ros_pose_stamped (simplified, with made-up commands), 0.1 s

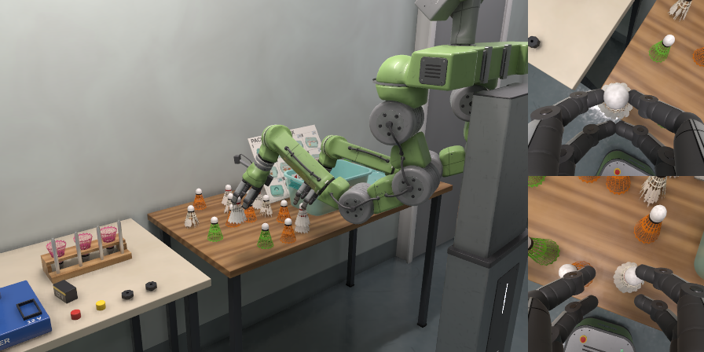R 544 38 132, 44 12 -89, 30 -95 2, 41, tips 18 -29 146, 18 29 147, -18 28 146, -18 -29 146. L 527 345 216, 42 20 -88, 44 -90 0, 20, tips 18 18 146, 18 -18 146, -18 -6 142, -18 6 142. Base. Camera -583 1252 791, 70 -63 -32, -67 -74 -1
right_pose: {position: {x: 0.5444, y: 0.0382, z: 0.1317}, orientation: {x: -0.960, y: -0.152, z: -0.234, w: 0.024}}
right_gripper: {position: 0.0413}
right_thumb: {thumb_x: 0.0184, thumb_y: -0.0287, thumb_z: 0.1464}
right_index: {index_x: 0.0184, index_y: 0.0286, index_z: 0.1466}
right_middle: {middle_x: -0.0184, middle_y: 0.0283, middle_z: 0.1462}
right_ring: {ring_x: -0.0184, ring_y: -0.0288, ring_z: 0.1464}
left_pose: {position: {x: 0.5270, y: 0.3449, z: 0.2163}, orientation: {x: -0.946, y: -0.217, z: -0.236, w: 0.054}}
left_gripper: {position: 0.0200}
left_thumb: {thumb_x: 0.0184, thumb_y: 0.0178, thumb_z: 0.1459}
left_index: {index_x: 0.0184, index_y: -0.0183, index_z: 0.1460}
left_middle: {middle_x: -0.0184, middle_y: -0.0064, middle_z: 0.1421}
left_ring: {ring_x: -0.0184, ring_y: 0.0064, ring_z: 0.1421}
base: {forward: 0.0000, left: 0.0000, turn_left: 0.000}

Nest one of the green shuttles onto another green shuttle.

right_pose: {position: {x: 0.5461, y: 0.0708, z: 0.1346}, orientation: {x: -0.956, y: -0.200, z: -0.214, w: 0.028}}
right_gripper: {position: 0.0418}
right_index: {index_x: 0.0184, index_y: 0.0287, index_z: 0.1465}
right_middle: {middle_x: -0.0184, middle_y: 0.0287, middle_z: 0.1463}
right_ring: {ring_x: -0.0184, ring_y: -0.0285, ring_z: 0.1464}
left_pose: {position: {x: 0.5191, y: 0.3785, z: 0.2272}, orientation: {x: -0.945, y: -0.218, z: -0.236, w: 0.056}}
left_gripper: {position: 0.0054}
left_thumb: {thumb_x: 0.0184, thumb_y: 0.0069, thumb_z: 0.1419}
left_index: {index_x: 0.0184, index_y: -0.0020, index_z: 0.1399}
left_middle: {middle_x: -0.0184, middle_y: -0.0023, middle_z: 0.1404}
left_ring: {ring_x: -0.0184, ring_y: 0.0023, ring_z: 0.1404}
